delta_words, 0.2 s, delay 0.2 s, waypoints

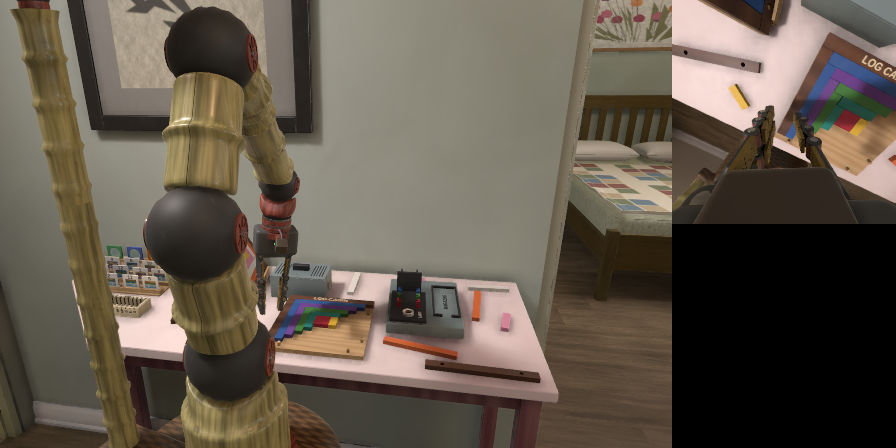R -155 516 939, -12 99 -4, 95 12 29, 30. Base. Camera 596, 0 33 94, 100 1 0

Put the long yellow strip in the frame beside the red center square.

R left 83 down 10 near 8 tipaway 2 ccw 16 tipright 4 B500500500
